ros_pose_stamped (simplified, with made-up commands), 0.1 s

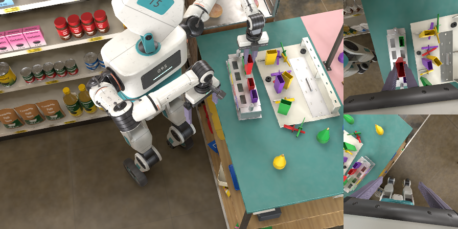R 373 14 367, 0 0 -100, 0 -100 0, 128. L 256 420 221, 0 1 -100, 53 85 0, 25. Base. Camera 964 -540 1728, -42 29 -86, 64 76 -6
right_pose: {position: {x: 0.3728, y: 0.0139, z: 0.3670}, orientation: {x: 1.000, y: 0.000, z: 0.000, w: 0.000}}
right_gripper: {position: 0.1280}
left_pose: {position: {x: 0.2558, y: 0.4202, z: 0.2209}, orientation: {x: -0.274, y: -0.962, z: -0.002, w: 0.002}}
left_gripper: {position: 0.0245}
base: {forward: 0.0000, left: 0.0000, turn_left: 0.000}

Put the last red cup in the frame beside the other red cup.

right_pose: {position: {x: 0.3729, y: 0.0140, z: 0.3669}, orientation: {x: 1.000, y: 0.000, z: 0.000, w: 0.000}}
left_pose: {position: {x: 0.2676, y: 0.3802, z: 0.1919}, orientation: {x: -0.295, y: -0.956, z: 0.002, w: -0.002}}
left_gripper: {position: 0.0206}
